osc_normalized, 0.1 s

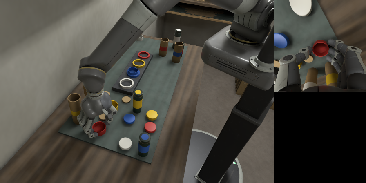R 340 561 45, 0 0 -100, 24 97 0, 52, tips 0 -38 175, 30 32 178, 0 38 178, -30 32 178. Base. Camera -109 875 720, 47 -58 -67, -75 -67 5

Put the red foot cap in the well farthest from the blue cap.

[-0.003, -0.013, 0.052, 0.000, 0.000, -0.042, 0.51, 0.000, 0.000, 0.000, 0.000, 0.000, 0.000, 0.000, -0.006, 0.001, 0.000, 0.000, 0.000, 0.000, 0.000, 0.000]
